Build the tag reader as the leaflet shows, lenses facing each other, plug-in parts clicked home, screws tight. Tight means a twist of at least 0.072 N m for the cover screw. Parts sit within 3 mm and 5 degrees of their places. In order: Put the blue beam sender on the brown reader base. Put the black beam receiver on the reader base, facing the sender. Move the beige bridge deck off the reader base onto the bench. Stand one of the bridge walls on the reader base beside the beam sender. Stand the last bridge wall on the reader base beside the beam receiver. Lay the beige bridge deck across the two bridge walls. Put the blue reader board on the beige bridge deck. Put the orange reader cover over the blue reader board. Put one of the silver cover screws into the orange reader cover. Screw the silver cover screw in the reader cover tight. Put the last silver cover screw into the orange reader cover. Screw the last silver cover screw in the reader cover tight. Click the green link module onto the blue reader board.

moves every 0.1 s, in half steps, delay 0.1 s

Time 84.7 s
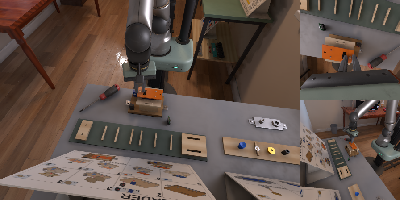C554 R490625355500600500407500462014e497519432

R500500500500384500500
R500500500500384500500
R500500500498384501500
R500500500498384501500
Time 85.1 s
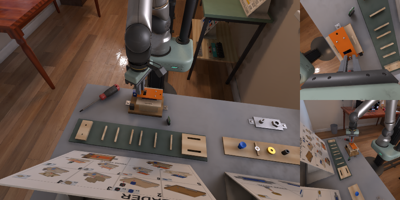C554 R491625355500600500461500408014e495520432

R500500500500384500500e477504502
R500502500500384500500
R500504500500382500500
R502502499500382500500
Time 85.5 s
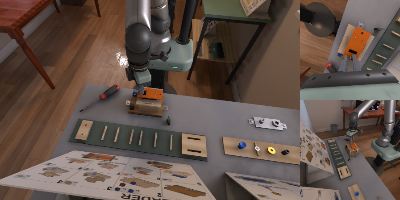C554 R491626355500600500548500412014e491520433

R497502500500392500500
R498500501500434500500
R501500502500486500486
R502500499500548500500
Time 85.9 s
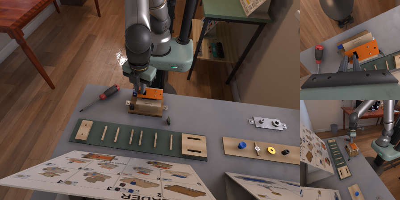C554 R490626355500600500590500457013e487521433

R500500500500596500500
R500500500500614500500
R500500500500616500500
R500500500500616500500
